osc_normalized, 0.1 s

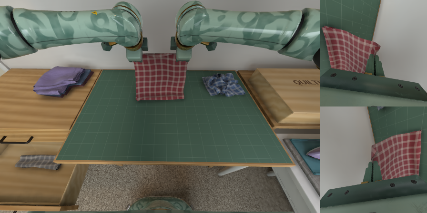R 668 -80 1028, 71 0 -70, -70 1 -71, 2. L 667 88 1026, 71 0 -71, 71 -1 71, 2. Base. Head 0 52. Camera 178 0 1281, 62 0 -78, 0 -100 0

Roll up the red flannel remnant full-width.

[0.000, 0.000, 0.000, 0.000, 0.000, 0.000, 0.98, 0.000, 0.000, 0.000, 0.000, 0.000, 0.000, 0.97, 0.000, 0.000, 0.000, 0.000, 0.000]
